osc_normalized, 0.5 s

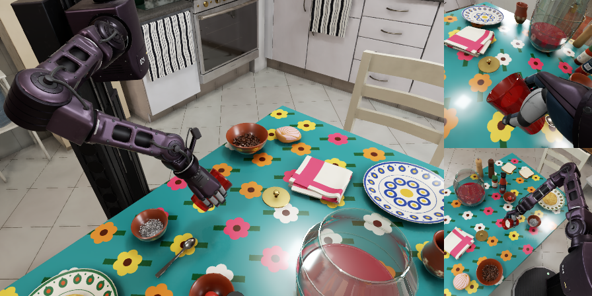R 336 -367 100, 3 49 -87, 73 -60 -31, 55, tips 14 6 105, 18 75 106, 3 74 105, -10 73 102, -23 70 91. Camera 417 -933 693, -6 78 -62, 100 2 -8

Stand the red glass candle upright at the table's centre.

[0.311, -0.303, 0.051, 0.272, -0.405, -0.180, -0.01, -0.009, -0.002, 0.001, 0.000, 0.000, 0.000, 0.000, 0.000, 0.000, 0.000, 0.000, 0.000, 0.005, 0.007, -0.002]
